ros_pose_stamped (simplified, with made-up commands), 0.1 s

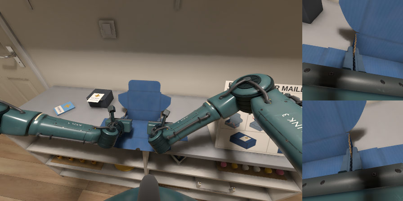R 512 -57 39, 87 -11 -47, -13 -99 0, 2. L 533 130 41, 88 -9 -47, -10 -99 0, 2. Base. Camera 115 -1 488, 79 -1 -62, -1 -100 0
right_pose: {position: {x: 0.5117, y: -0.0570, z: 0.0390}, orientation: {x: 0.857, y: -0.053, z: 0.512, w: 0.034}}
right_gripper: {position: 0.0023}
left_pose: {position: {x: 0.5329, y: 0.1299, z: 0.0414}, orientation: {x: 0.856, y: -0.045, z: 0.514, w: 0.024}}
left_gripper: {position: 0.0023}
base: {forward: 0.0000, left: 0.0000, turn_left: 0.000}

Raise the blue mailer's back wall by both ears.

right_pose: {position: {x: 0.5117, y: -0.0524, z: 0.0392}, orientation: {x: 0.858, y: -0.048, z: 0.511, w: 0.025}}
right_gripper: {position: 0.0163}
left_pose: {position: {x: 0.5337, y: 0.1270, z: 0.0399}, orientation: {x: 0.857, y: -0.050, z: 0.513, w: 0.030}}
left_gripper: {position: 0.0163}
